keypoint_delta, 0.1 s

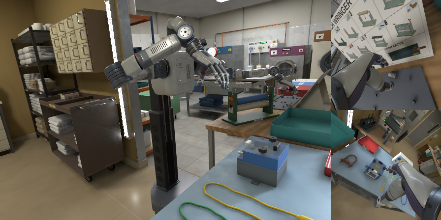R 177 120 788, 0 100 0, 74 0 -67, 96, tips 15 -12 123, 21 106 124, 4 106 125, -13 107 122, -28 104 102. L 897 361 1471, 0 100 0, -91 0 41, 54, tips 15 -12 124, 23 -80 125, 6 -83 125, -10 -40 66, -21 -39 60. Base. Camera 444, -2 26 97, 100 8 0

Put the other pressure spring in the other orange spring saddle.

R500500500t500500500 L513498509512500487488500517t500491500i500505500m500511500r500500500l501500500 B500500500
